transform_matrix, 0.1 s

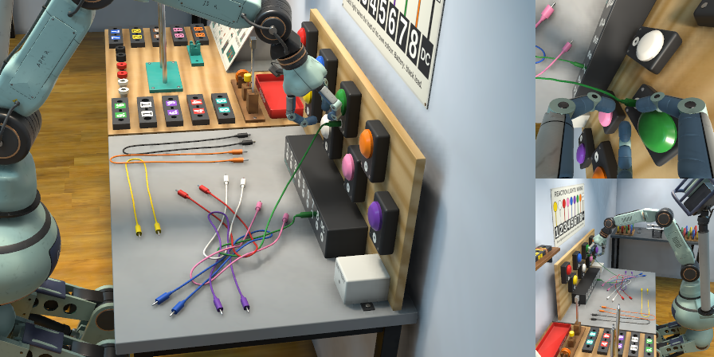R 624 -73 252, 48 1 -88, 88 1 48, 33, tips 0 -23 132, 22 13 132, -22 13 132. Base. Camera 202 -1495 988, 18 84 -52, 98 -19 4
matrix: -0.010 0.877 0.480 0.624 1.000 0.008 0.006 -0.073 0.002 0.480 -0.878 0.252; gripper: 0.033; thumb: 0.000 -0.023 0.132; index: 0.022 0.013 0.132; middle: -0.022 0.013 0.132
base: 0.000 0.000 0.000

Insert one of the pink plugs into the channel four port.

matrix: -0.010 0.878 0.479 0.602 1.000 0.008 0.007 -0.073 0.002 0.479 -0.878 0.279; gripper: 0.030; thumb: 0.000 -0.022 0.132; index: 0.021 0.012 0.132; middle: -0.021 0.012 0.132
